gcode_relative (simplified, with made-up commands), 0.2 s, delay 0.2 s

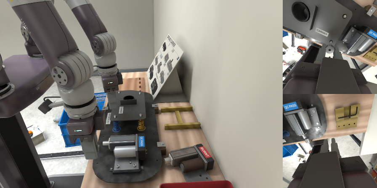R 376 -337 140, 0 0 -100, 1 -100 0, 13. L 398 -80 125, 1 1 -100, 26 -97 -1, 28. Base. Camera 512 -696 497, -1 88 -48, 100 -2 -5

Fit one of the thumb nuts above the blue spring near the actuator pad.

T2 G91 G1 X0.0 Y0.0 Z0.0 A0.0 B0.0 C0.0 S1.3
